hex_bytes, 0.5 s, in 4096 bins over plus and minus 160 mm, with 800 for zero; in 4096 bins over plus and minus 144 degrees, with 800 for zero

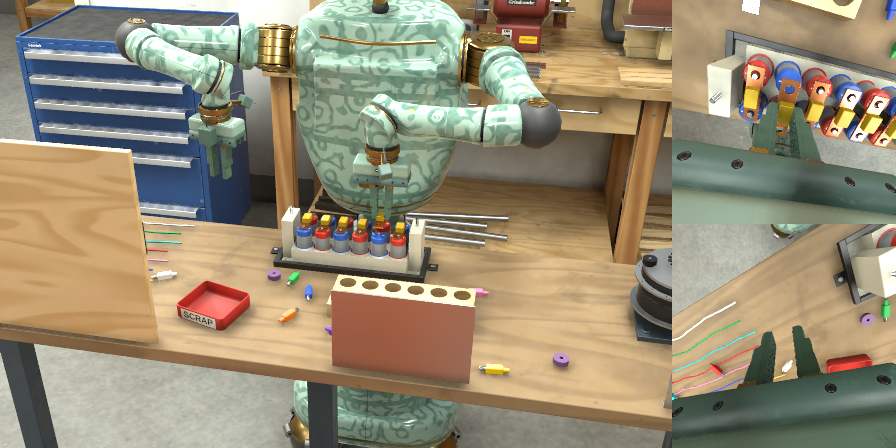R -253 740 1571, 0 100 0, 89 0 -45, 21. L 85 796 1480, 0 100 0, -98 0 22, 15. Base. Camera 917, -1 49 87, 100 1 0

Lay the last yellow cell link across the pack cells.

800800800800800800CF17FF7F98DC8007F9800FFF800800800
